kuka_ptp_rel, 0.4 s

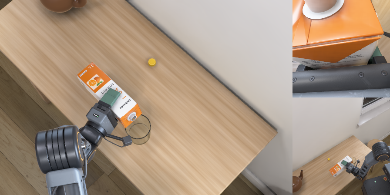R joints 12 56 117 -138 81 73, 522 -224 860, 60 -80 -6, -21 -8 -97, 67. Torso joints 490. Camera 2 -186 2253, 33 -8 -94, -36 -93 -5

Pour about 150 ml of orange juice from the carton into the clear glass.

PTP_REL {A1 0.00, A2 -0.27, A3 0.24, A4 -0.24, A5 0.19, A6 1.56}
GRIP(64.7)
